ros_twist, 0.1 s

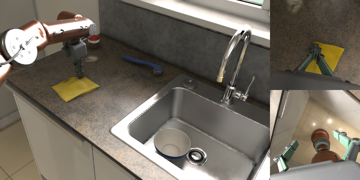R 510 13 1150, 0 0 -100, 0 -100 0, 138. L 308 972 932, 4 15 -99, 59 -80 -9, 0. Camera 443 2 1580, 10 79 -61, 99 -9 4

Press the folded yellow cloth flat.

right_twist: {linear: {x: 0.000, y: 0.000, z: 0.000}, angular: {x: 0.00, y: 0.00, z: 0.00}}
right_gripper: {position: 0.138}
left_twist: {linear: {x: -0.014, y: -0.030, z: 0.127}, angular: {x: 0.04, y: -0.02, z: 0.00}}
left_gripper: {position: 0.040}
